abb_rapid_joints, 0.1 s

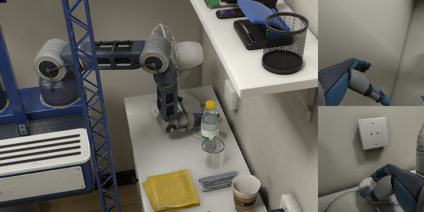R joints 108 79 6 104 -27 -74 59, 190 -706 43, 68 -58 -45, -58 -80 16, 18, tips 11 18 105, 12 59 105, 5 38 53, -8 35 47. L joints 41 22 18 136 88 91 -92, 543 65 451, -19 -97 -15, -89 24 -40, 81, tips 13 10 103, 18 -89 104, 3 -89 105, -11 -90 102. Torso joints 645. Camera -1268 -312 1255, 79 -10 -61, -16 -98 -6
T_ROB_R: MoveAbsJ [108.4,78.7,6.3,104.0,-26.8,-74.0,58.6], vmax, fine, tool0;
T_ROB_R: g_MoveTo 18.1;
T_ROB_R: Set_thumb [11.1,17.9,104.6];
T_ROB_R: Set_index [12.2,59.2,105.2];
T_ROB_R: Set_middle [5.3,38.0,52.8];
T_ROB_R: Set_ring [-8.2,35.4,47.4];
T_ROB_L: MoveAbsJ [41.1,22.2,17.6,136.4,88.2,91.4,-91.7], vmax, fine, tool0;
T_ROB_L: g_MoveTo 80.6;
T_ROB_L: Set_thumb [12.6,10.3,103.3];
T_ROB_L: Set_index [17.8,-89.0,104.3];
T_ROB_L: Set_middle [3.3,-89.5,105.3];
T_ROB_L: Set_ring [-10.6,-90.1,102.1];
Set_torso [644.9];

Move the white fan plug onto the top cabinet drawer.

T_ROB_R: MoveAbsJ [107.8,80.6,4.8,104.7,-28.4,-80.2,62.8], vmax, fine, tool0;
T_ROB_R: g_MoveTo 2.9;
T_ROB_R: Set_thumb [16.1,51.9,91.5];
T_ROB_R: Set_index [18.0,27.8,92.2];
T_ROB_R: Set_middle [5.3,37.6,53.0];
T_ROB_R: Set_ring [-8.2,35.4,47.3];
T_ROB_L: MoveAbsJ [41.1,22.1,17.6,136.4,88.2,91.4,-91.6], vmax, fine, tool0;
